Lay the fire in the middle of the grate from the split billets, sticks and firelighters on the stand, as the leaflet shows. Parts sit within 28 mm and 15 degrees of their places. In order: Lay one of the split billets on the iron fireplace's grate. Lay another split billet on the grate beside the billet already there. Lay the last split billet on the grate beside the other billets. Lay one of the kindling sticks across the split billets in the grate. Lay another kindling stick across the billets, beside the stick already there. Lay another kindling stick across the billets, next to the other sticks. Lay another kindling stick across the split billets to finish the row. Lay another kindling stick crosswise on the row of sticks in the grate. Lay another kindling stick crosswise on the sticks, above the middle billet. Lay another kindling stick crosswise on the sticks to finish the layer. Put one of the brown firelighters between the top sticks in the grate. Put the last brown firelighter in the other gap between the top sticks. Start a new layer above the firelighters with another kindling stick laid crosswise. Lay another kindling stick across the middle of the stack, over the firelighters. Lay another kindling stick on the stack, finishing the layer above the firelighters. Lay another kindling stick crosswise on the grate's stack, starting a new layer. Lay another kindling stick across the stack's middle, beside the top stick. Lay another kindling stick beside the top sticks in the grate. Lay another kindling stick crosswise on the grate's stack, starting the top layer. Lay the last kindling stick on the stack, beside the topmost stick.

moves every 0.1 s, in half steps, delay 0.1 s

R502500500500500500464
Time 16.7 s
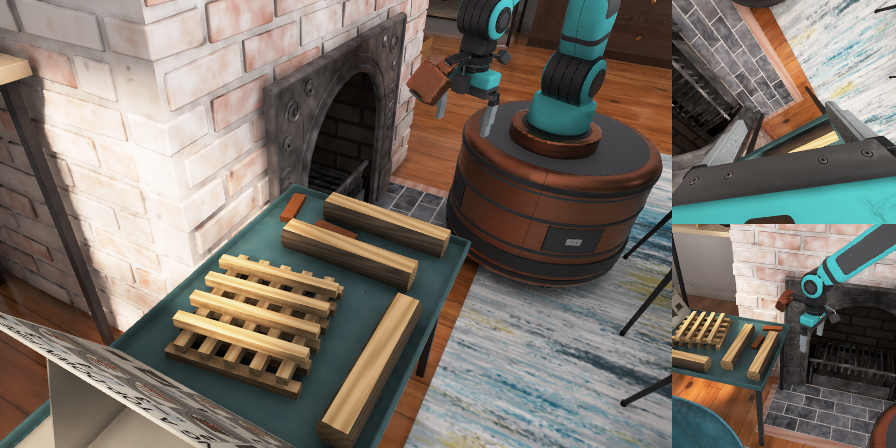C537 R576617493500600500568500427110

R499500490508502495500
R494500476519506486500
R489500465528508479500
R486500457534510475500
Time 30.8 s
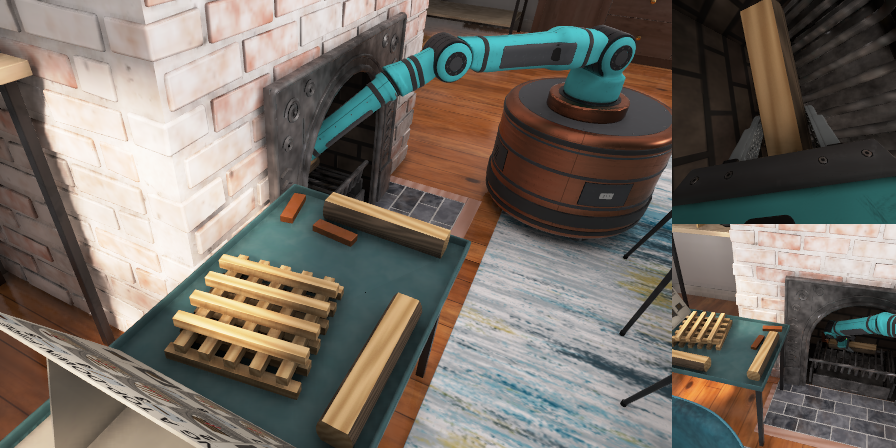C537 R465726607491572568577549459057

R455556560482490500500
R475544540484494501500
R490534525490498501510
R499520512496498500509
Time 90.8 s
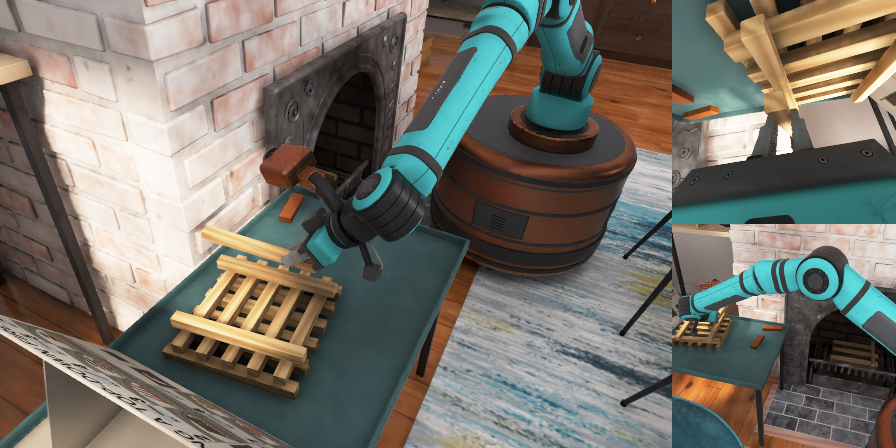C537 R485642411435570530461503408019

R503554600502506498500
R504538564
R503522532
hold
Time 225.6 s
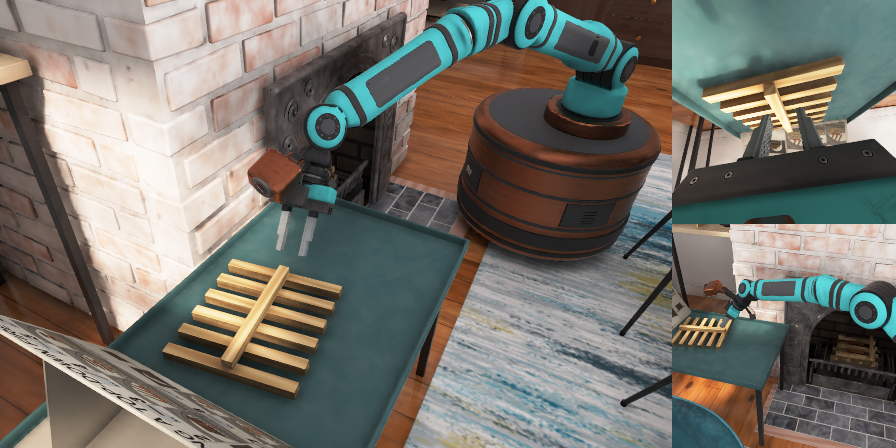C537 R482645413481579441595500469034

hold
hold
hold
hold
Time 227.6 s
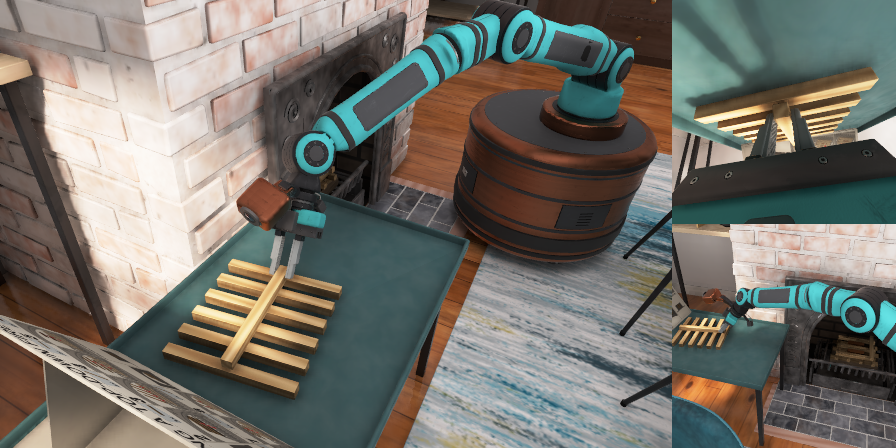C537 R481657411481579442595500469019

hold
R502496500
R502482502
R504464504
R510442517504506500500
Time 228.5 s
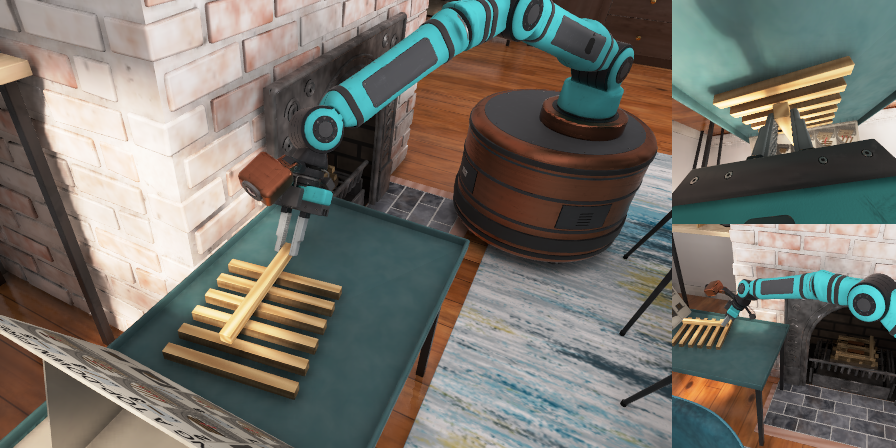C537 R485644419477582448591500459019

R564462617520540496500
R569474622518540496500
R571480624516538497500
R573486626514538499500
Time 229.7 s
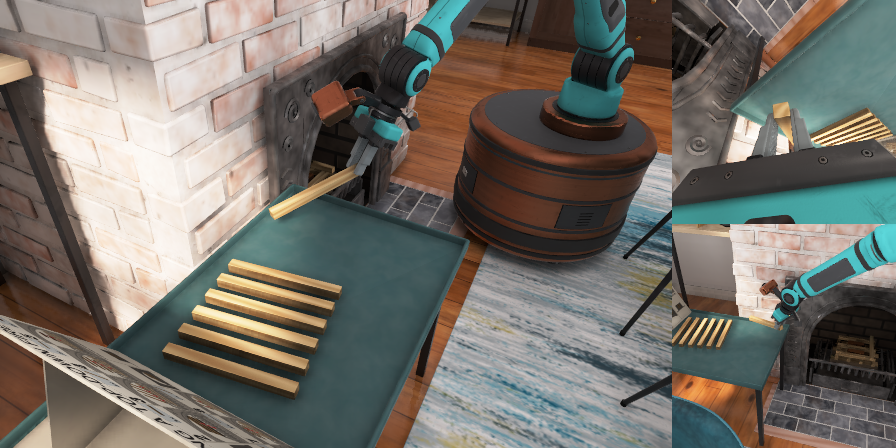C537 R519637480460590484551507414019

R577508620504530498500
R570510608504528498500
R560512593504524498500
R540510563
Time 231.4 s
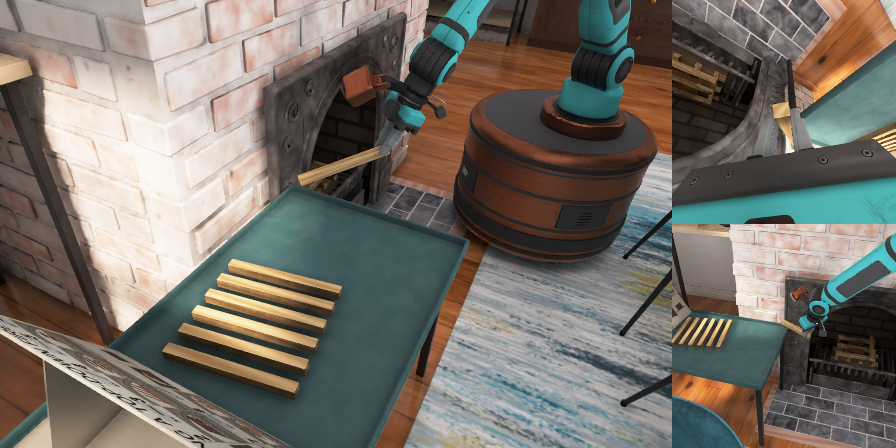C537 R533639503459591494533509406019

R551532584504524500500
R559546599506528499500
R558564607508530497500
R552576608508530497500
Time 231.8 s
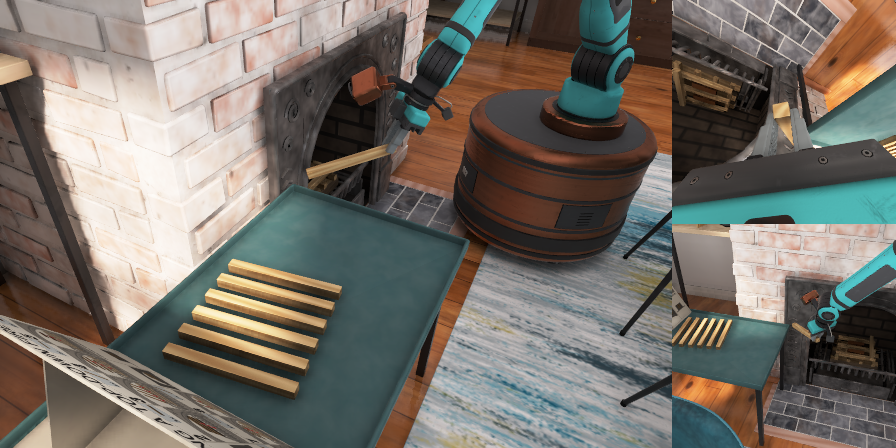C537 R541644517459591501520511403019

R536586609508528497500
R517590607508528499500
R497592607508528501500
R479592604508528505500
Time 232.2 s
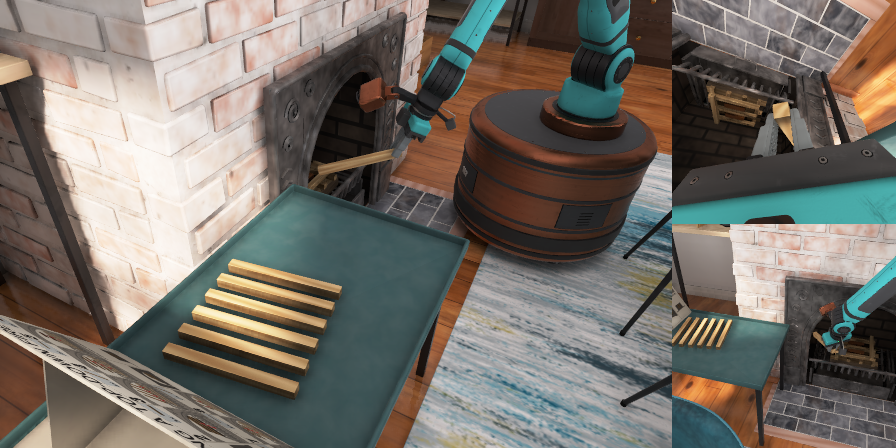C537 R546658535461591511504514401019

R465590601507526507500
R453588601505524510500
R442582597503522510500
R432578596501522512500
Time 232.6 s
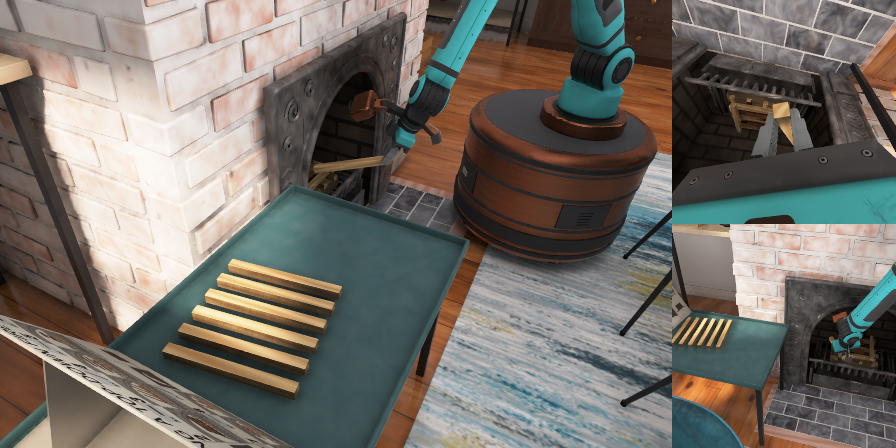C537 R539673551461590520489517402019

R424574595501522514500
R416568592499522516500
R412564590500522518500
R407560588498520518500
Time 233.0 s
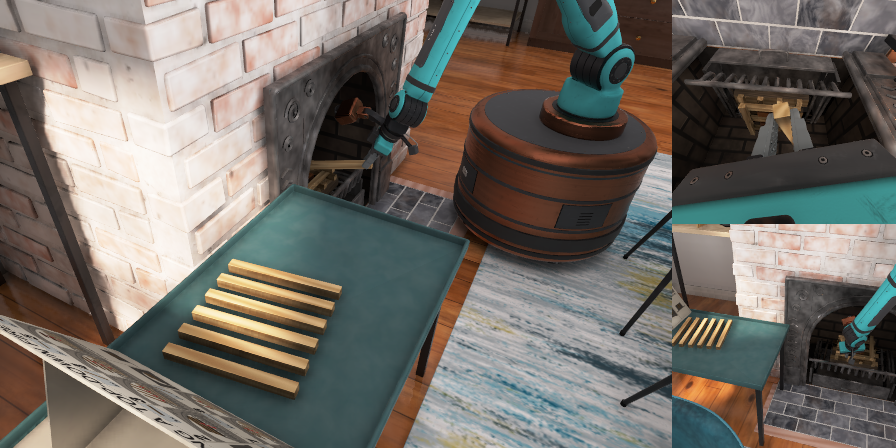C537 R527685567457587525475516404019

R405560587496520518500
R403560585496518518500
R405564583496518520500
R405568581496516520500
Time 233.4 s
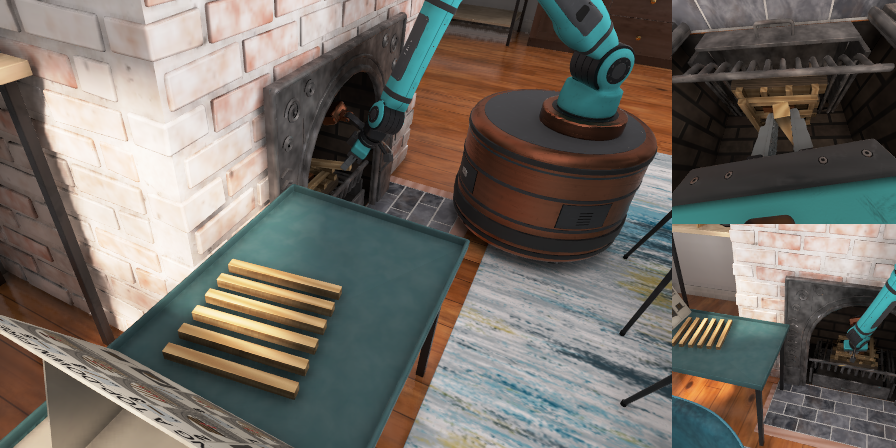C537 R511695581452583528463510408019

R410574576494514519500
R418580569493512517500
R436580554493510513500
R455574538495506508500
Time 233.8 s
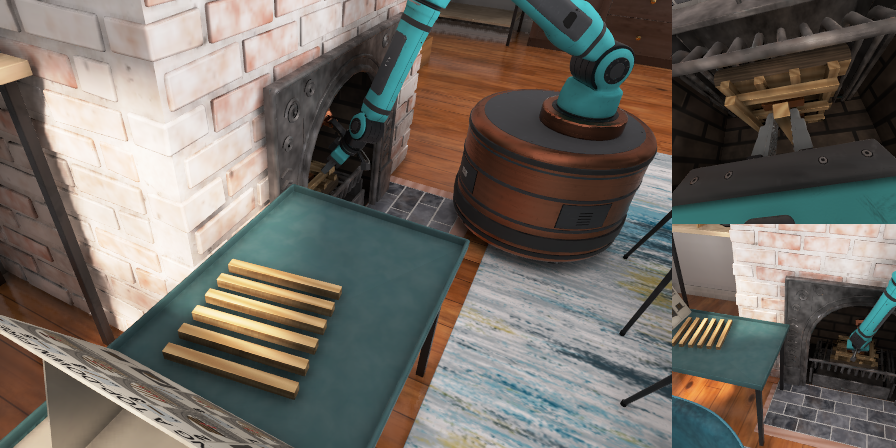C537 R496708593447580530455503411019

R474560520
R487546509498500502515
R494528505
hold
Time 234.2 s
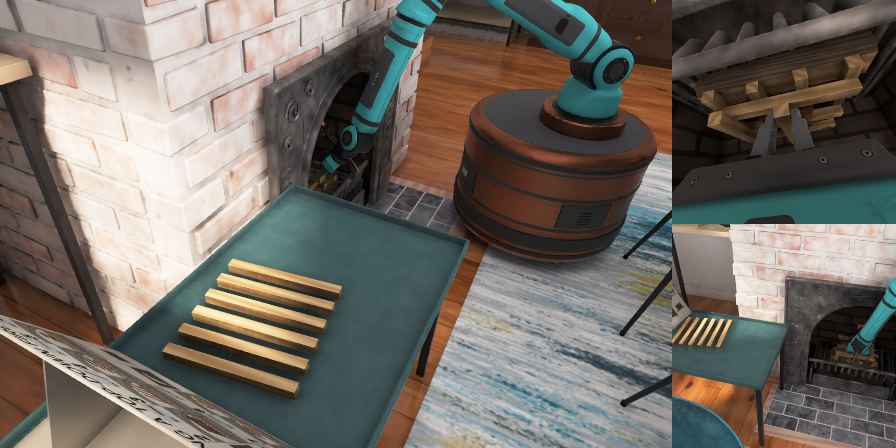C537 R492718597446579529453500412034

hold
R502498498
R511484493
R523466486
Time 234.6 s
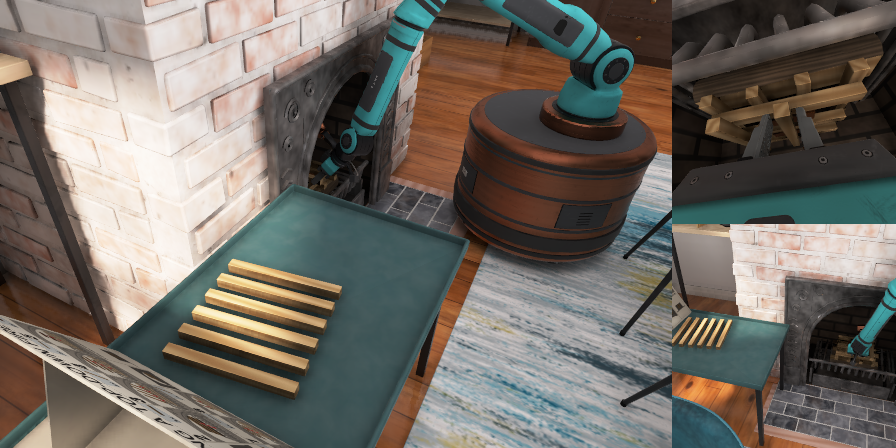C537 R492719597446579529453500412034

R538442475502500502500
R551426461502502504500
R559416441505502506500
R566416424506502505500
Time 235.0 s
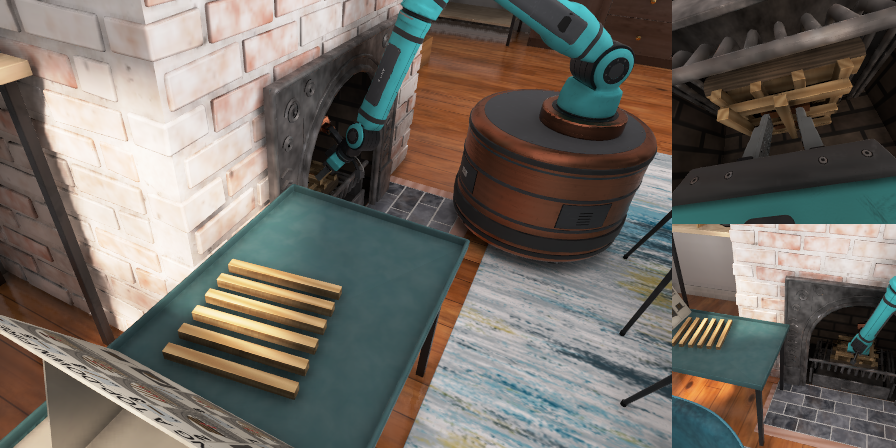C537 R498709593445578530453500412034

R563428416506502505500
R555444421506502505500
R537466445504502504500
R519484470
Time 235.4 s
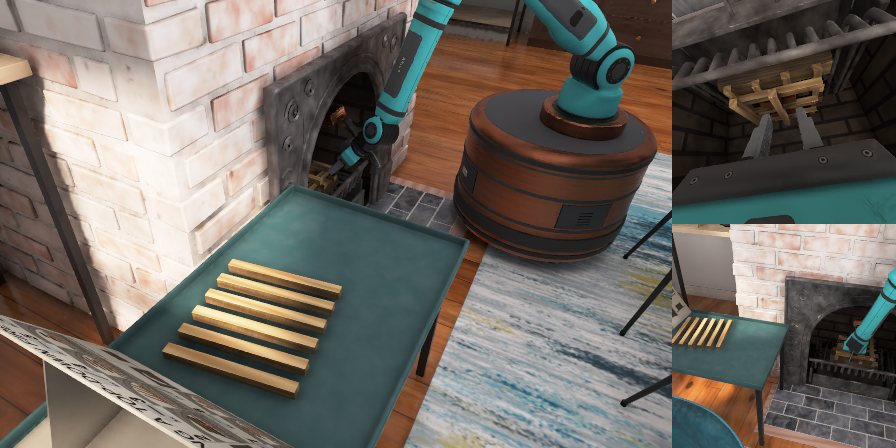C537 R508697580442575533452501412034

hold
hold
hold
hold
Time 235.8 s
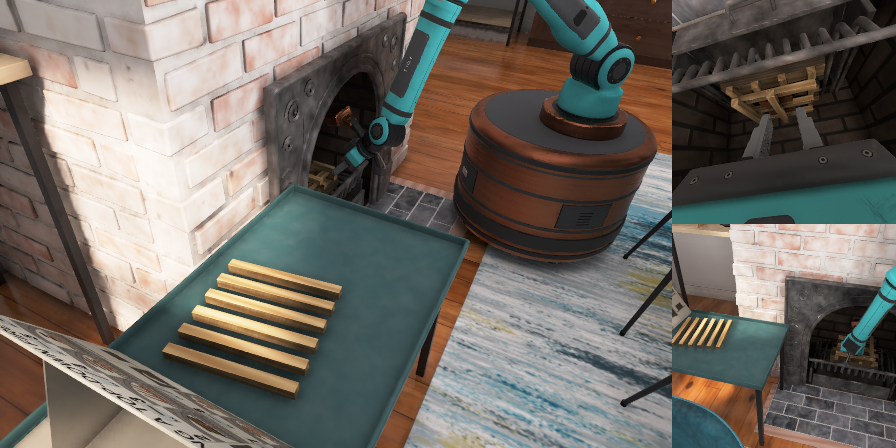C537 R509696577442574534451502413034

R516492473504498502500
R529482443506496501500
R542470412508494503500
R549462395510492503500
R548458383510492503500
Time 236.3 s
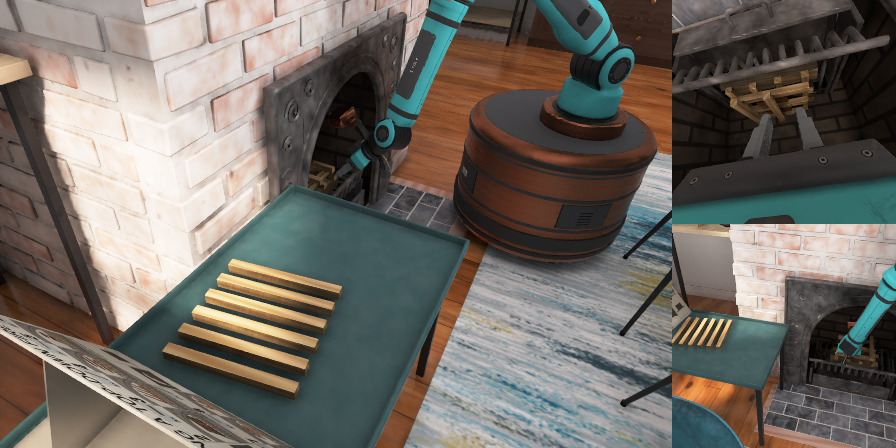C537 R514693568441572535453504412034

R544452378510490503500
R531444377506490501500
R521438378504490502500
R509432377502492502500
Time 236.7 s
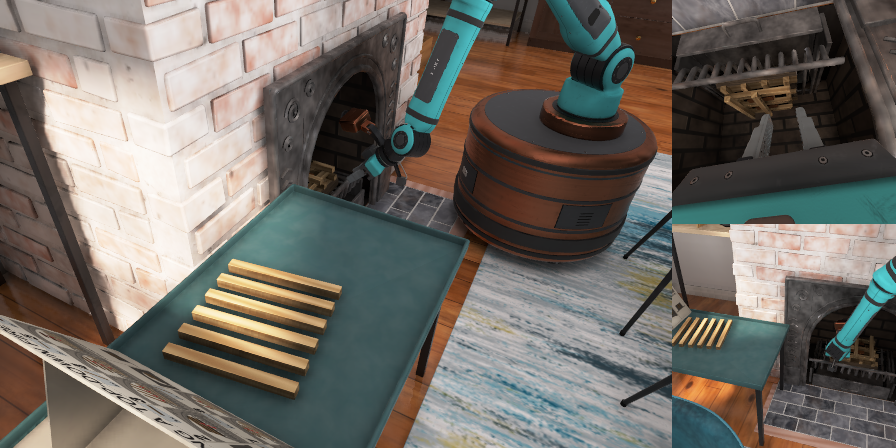C537 R521684548437570535458508410034

R501428377502492504500
R495426378500492504500
R491426378500494504500
R490426380500494504500
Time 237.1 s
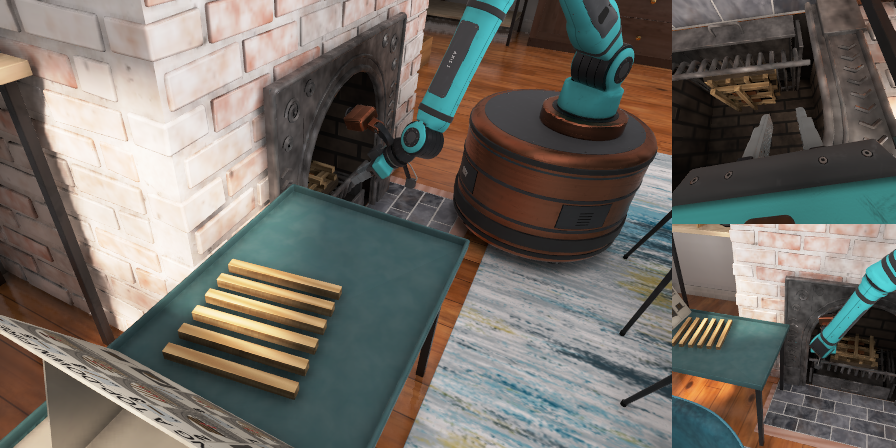C537 R521673527435568533462509408034

R487426379500496504500
R487430377498496504500
R487434377498496504500
R485440375
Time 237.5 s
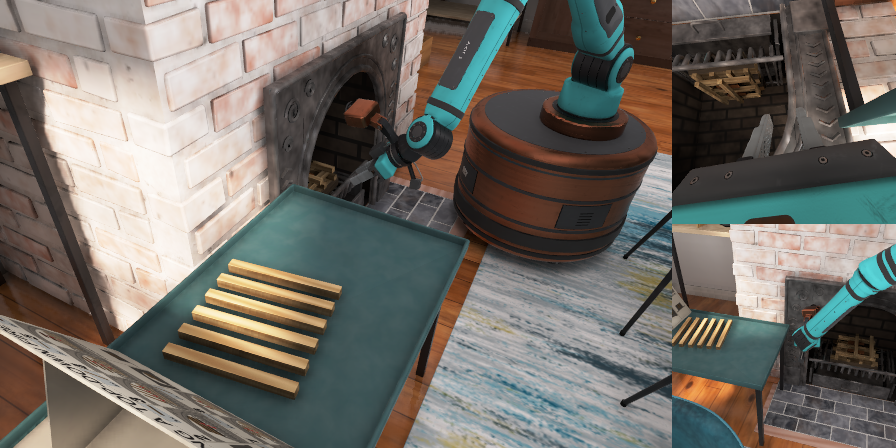C537 R519660507433567532464508407034

R483446371498498504500
R480454367
R480462365498498502500
R478472365
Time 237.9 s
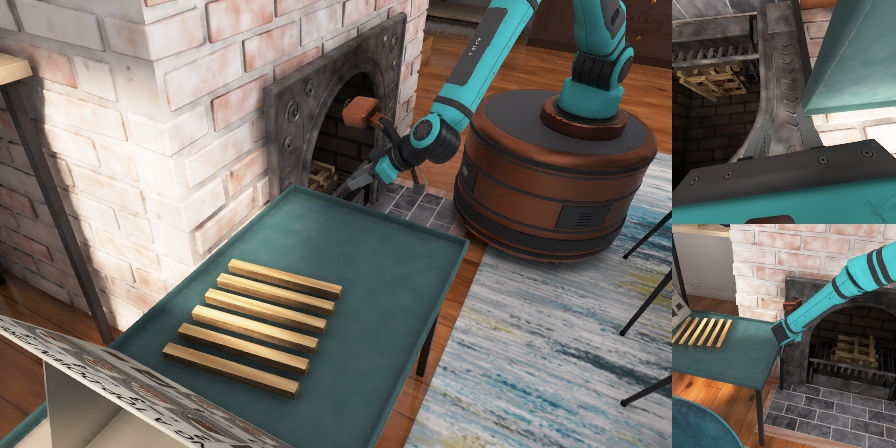C537 R516652485431566531465507407034

R478480363498498500500
R476486362496498500500
R476492360
R476496362496498498500
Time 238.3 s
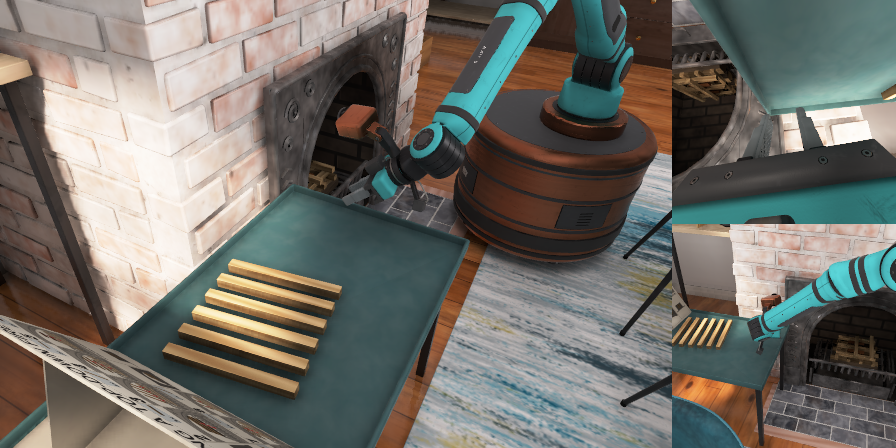C537 R512648463431566530466506406034

R478500361496498498500
R478502361494498499500
R478506361
R480510359494498499500
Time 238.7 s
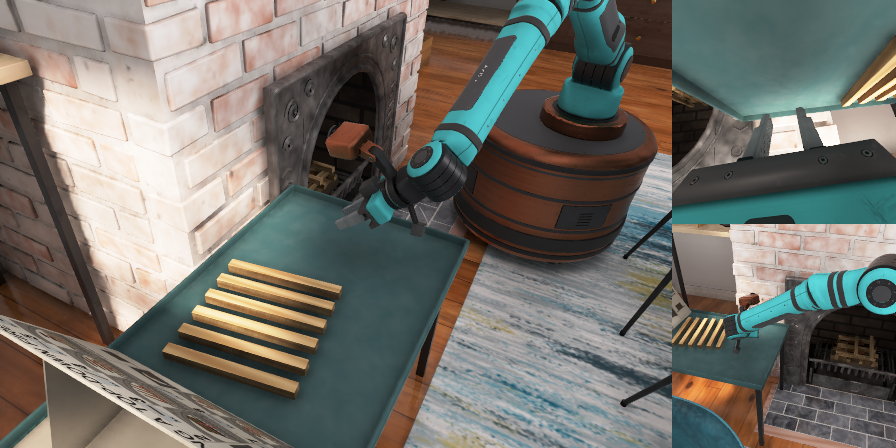C537 R508648439432568528466505406034

R480514361494498499500
R483520371492496499500
R486524387492496499500
R491520420
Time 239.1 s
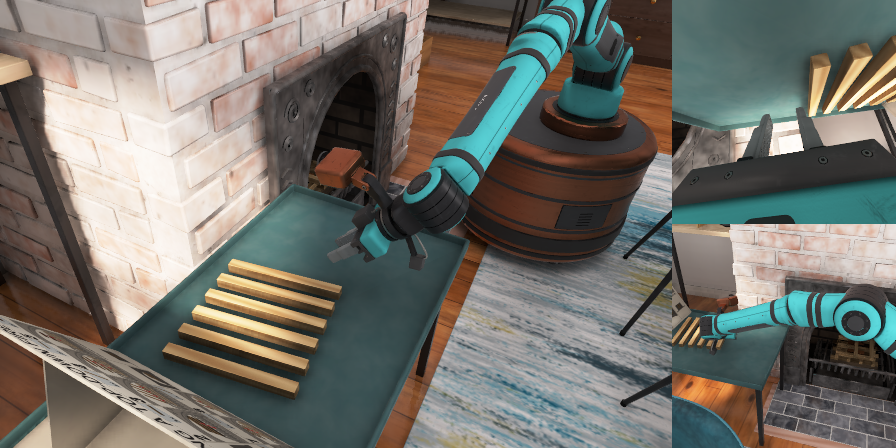C537 R505651417433570525467502406034

R494514452496496500500
hold
hold
hold
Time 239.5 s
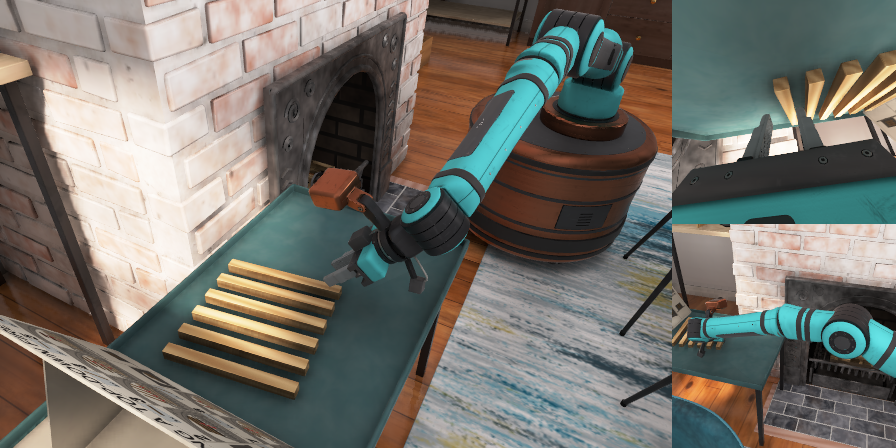C537 R504653409433571522469500405034

hold
R504514498
R506528495
R506540495
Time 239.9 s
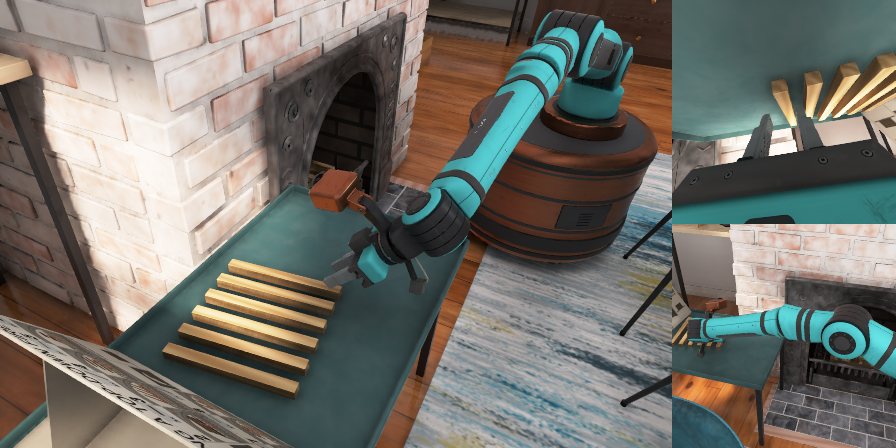C537 R504655408433571522469500405034

R504540496
R502534500
R502528500
hold
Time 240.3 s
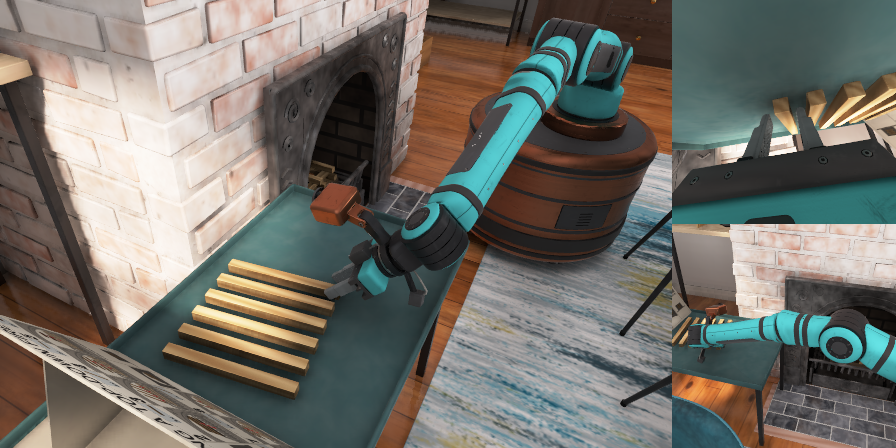C537 R505661408433571522469500405034

R500508500
hold
R500500500500500500476
R502500500
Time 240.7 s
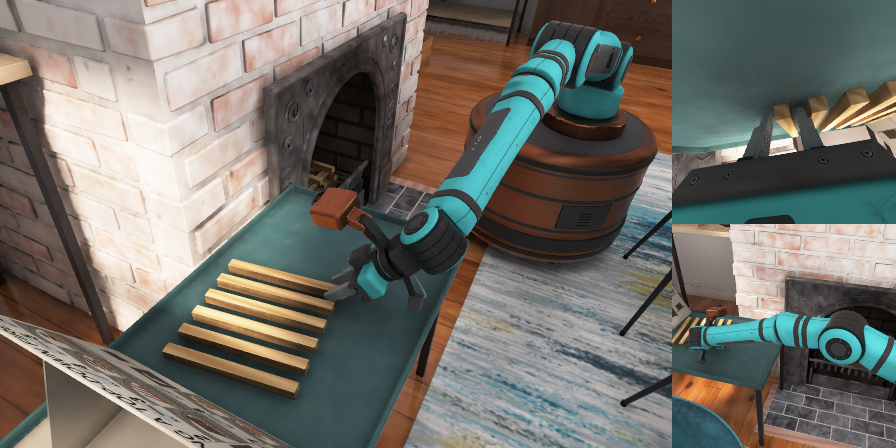C537 R504662408433571522469500405026

hold
hold
R502490502
R502470502
R505448512500502500500
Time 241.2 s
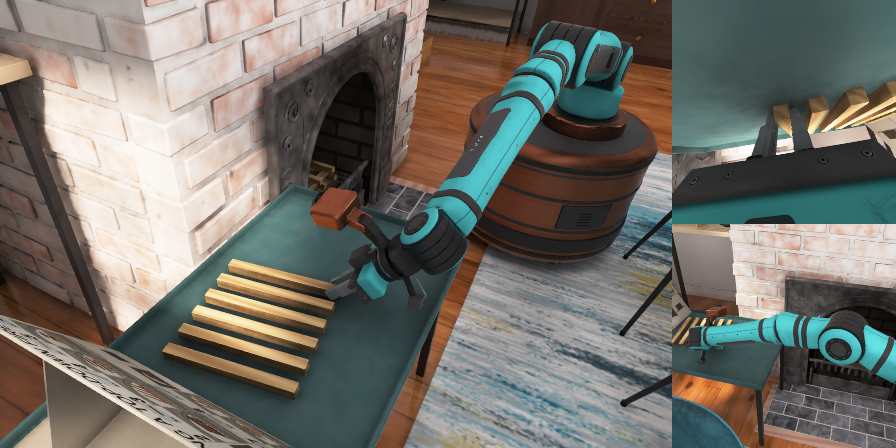C537 R505661408433571522469500405019

R512432525500504500500
R522432550502508498500
R535436577502512498500
R545452604502518498500
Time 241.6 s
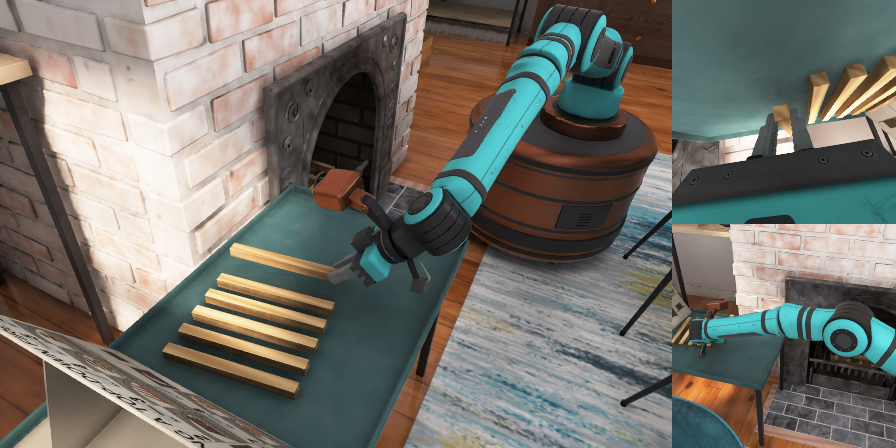C537 R507651413434571524467501406019

R555468624504520498500
R560484635504520498500
R562496639504520498500
R563502641502520498500
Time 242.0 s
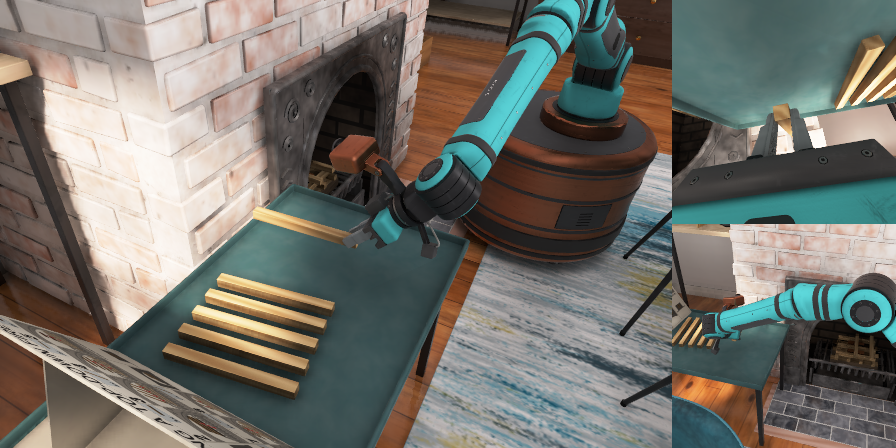C537 R515646433437571531457502410019

R563508641500520498500
R562512639500520498500
R560518639500520496500
R556524632500520496500
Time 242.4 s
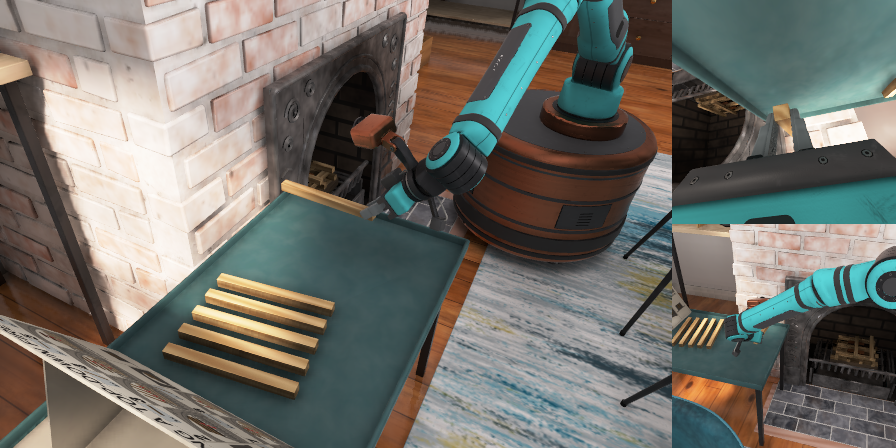C537 R525647456441572537448502415019

R549528620498518496500
R536524591498514498500
R523514554
hold
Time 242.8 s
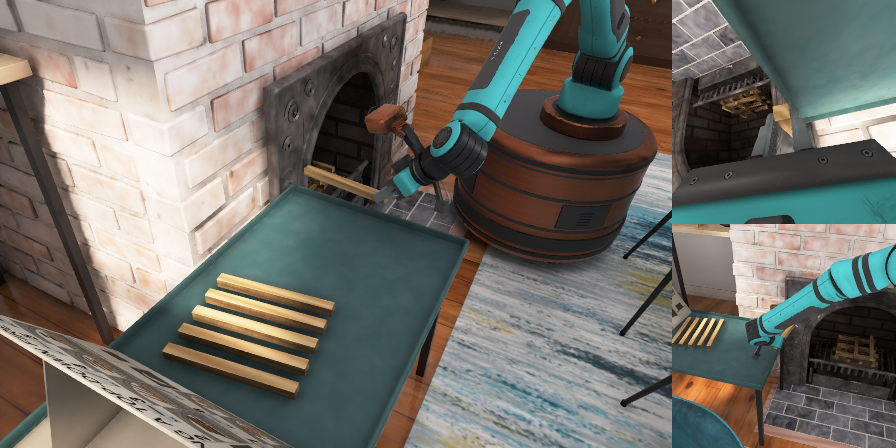C537 R532651474446574541440501420019

hold
hold
hold
R506514528500506500500
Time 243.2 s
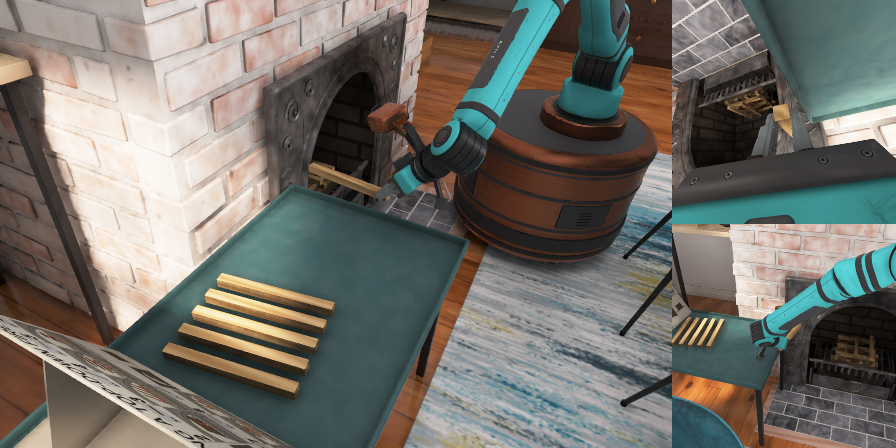C537 R533651476447574542439502421019

R515530557500510500500
R518550589498516498500
R517562605498516498500
R508570614498514500500
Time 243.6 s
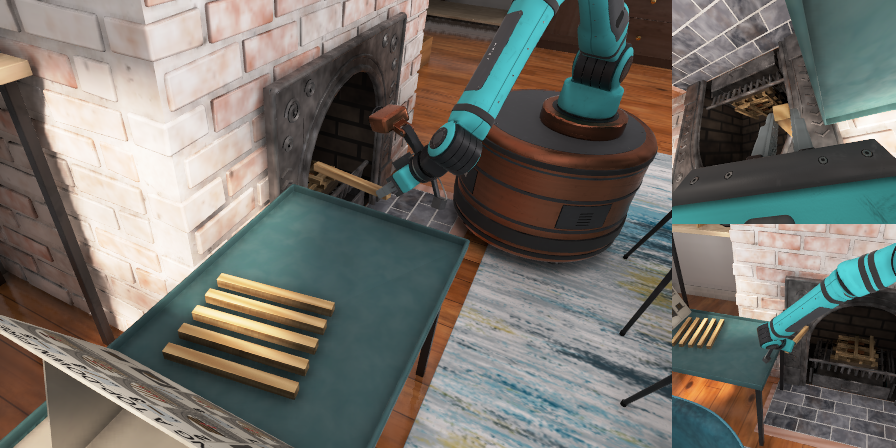C537 R535658488451574545434501425019

R498574617500512502500
R486574616
R476574617500504504500
R470570615
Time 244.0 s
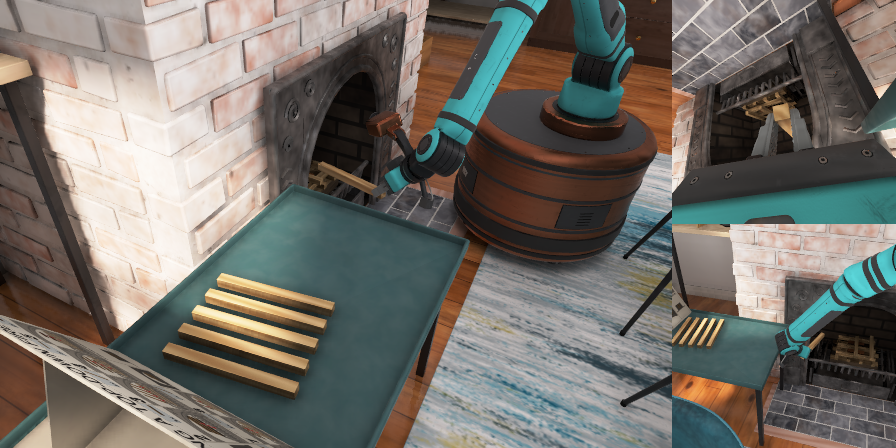C537 R533670507452574547430500429019

R466570611498500504500
R462570612498498504500
R458570612498496504500
R453566610500494504500
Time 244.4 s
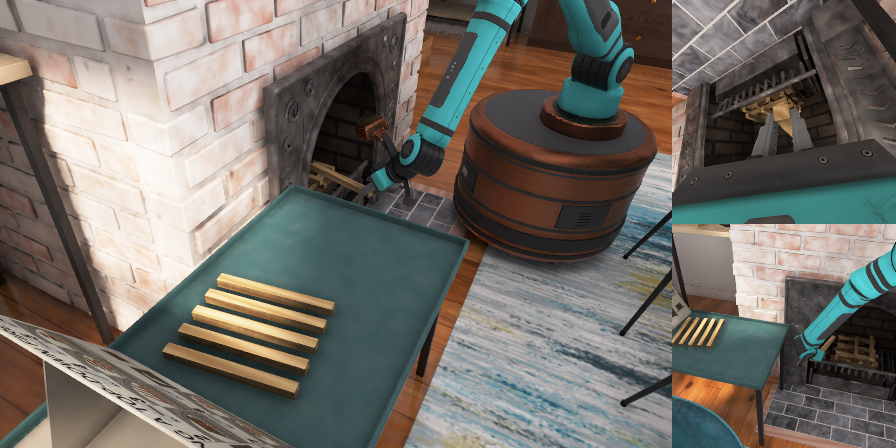C537 R526682526451574546431498428019

R449564609500494504500
R443560609500492504500
R435554608500490502500
R425546605500488502500
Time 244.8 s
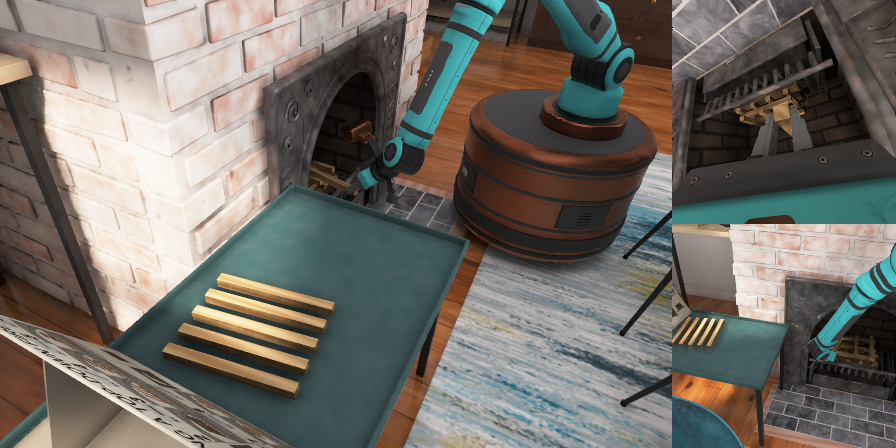C537 R516692544448573544434497425019

R416540600502484502500
R408534596502482504500
R404532593504480504500
R402534591504480504500
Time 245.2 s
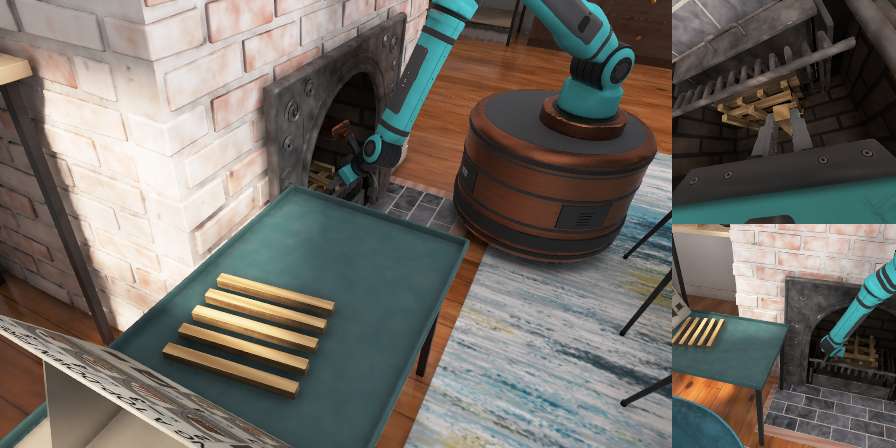C537 R501699560443572539441498419019

R401538585504480502500
R410550576504482502500
R421558565504484502500
R444566547502488504500
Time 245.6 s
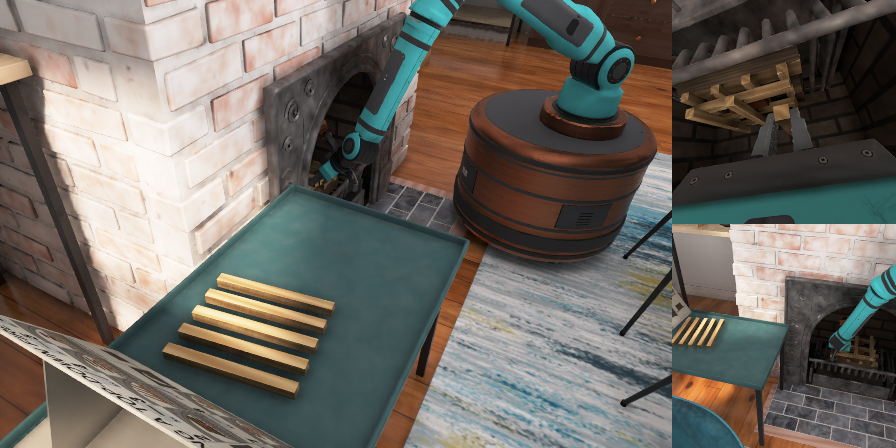C537 R486707573440572535450500413019

R462566529502492504500
R481558514
R492546505500498502515
R496526502
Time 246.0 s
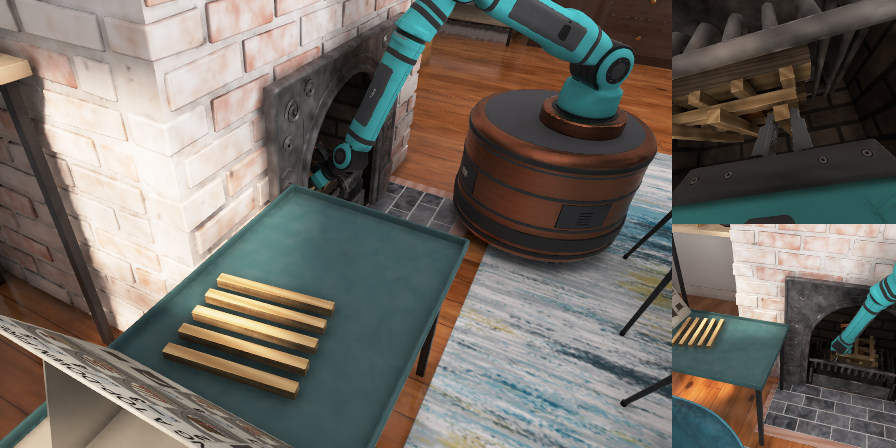C537 R481717577438571533453500412029

hold
R500502500500500500500
R504498500
R513486493
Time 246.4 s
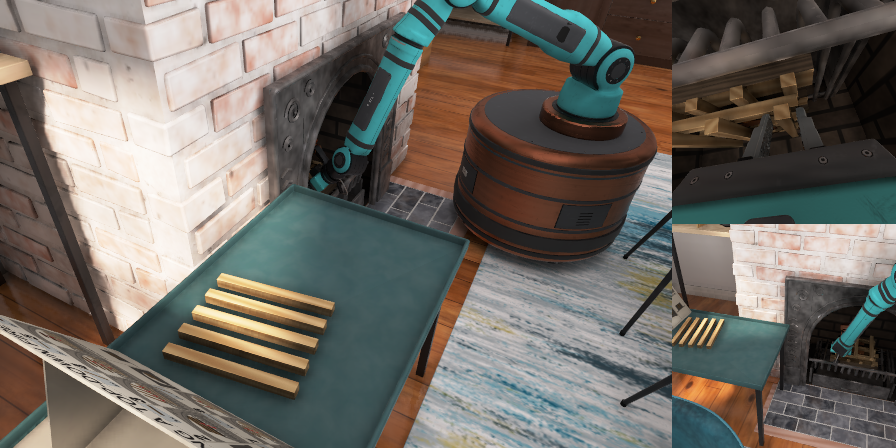C537 R481719577438571533453500412034

R527470488
R546450476504496498500
R566436470509492493500
R585428464517484486500
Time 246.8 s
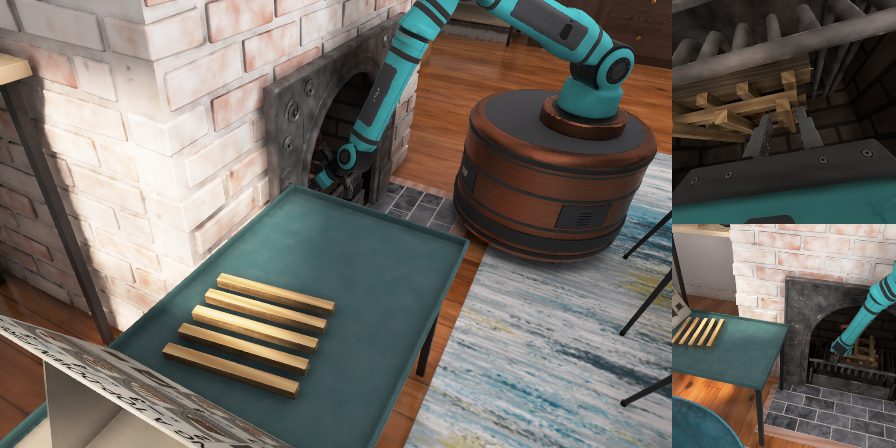C537 R487712574438571533455502411034

R599430463524478480500
R602440467528474477500
R592454470530474475500
R563470480523482482500
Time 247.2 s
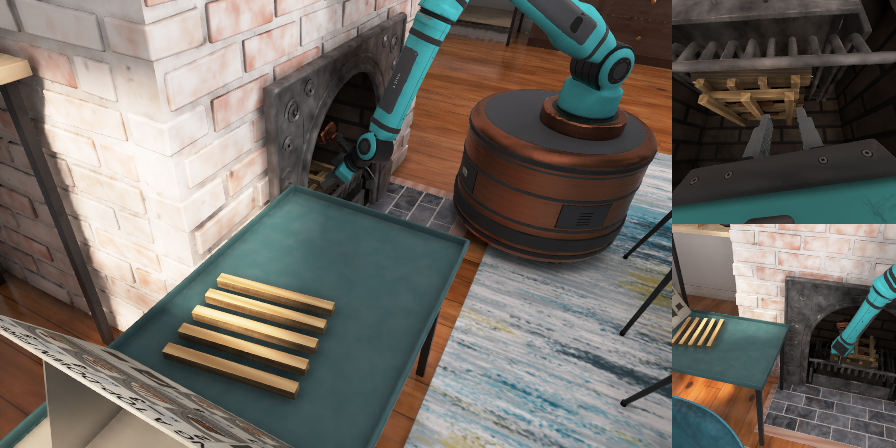C537 R503701569441572536469520407034

R533486489
hold
hold
hold
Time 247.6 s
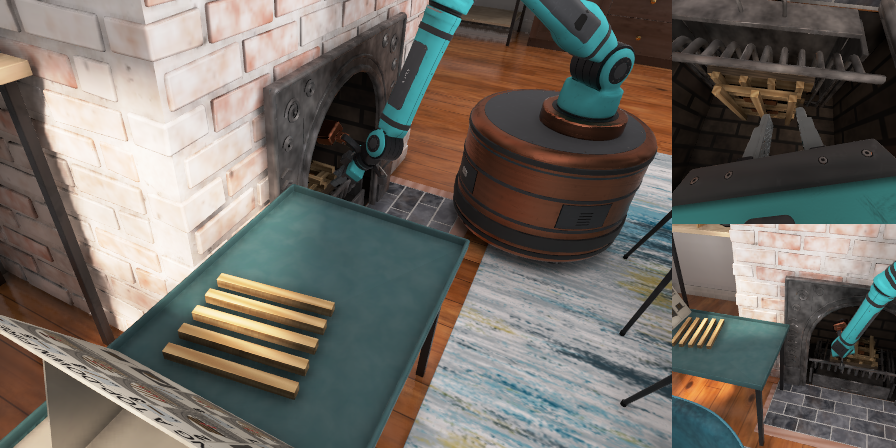C537 R507699567443573537473527407034

R527492488509490493500
R550484476519478486500
R567476464524470480500
R567470458528468477500
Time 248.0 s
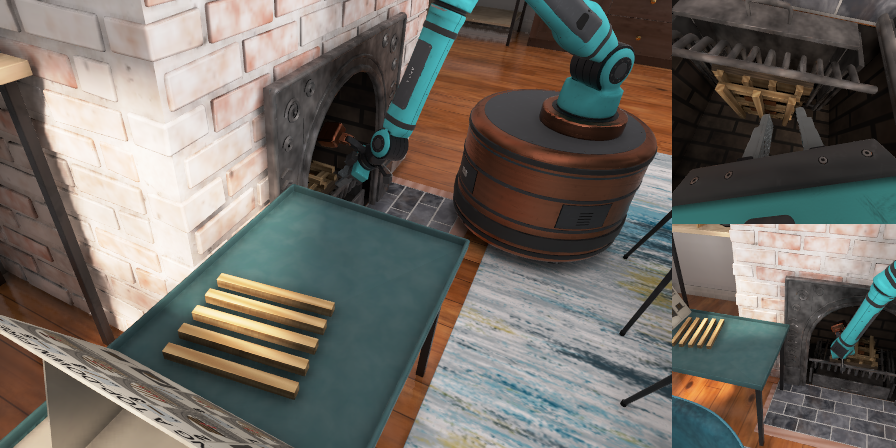C537 R513697564444573538484535408034

R560464451528468477500
R551456443528466479500
R543450438528466479500
R534446433526464480500
